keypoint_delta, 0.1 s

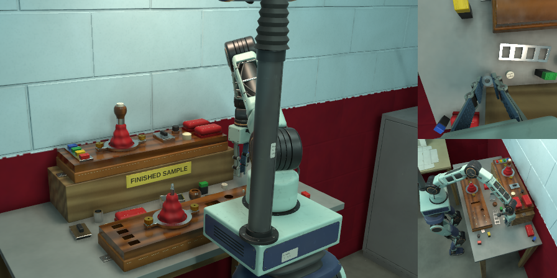R 139 691 1695, 0 100 0, -69 0 -72, 25. Base. Camera 751, 1 32 95, 100 -3 0

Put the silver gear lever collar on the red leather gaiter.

R486453476491500495510500504 B500500500
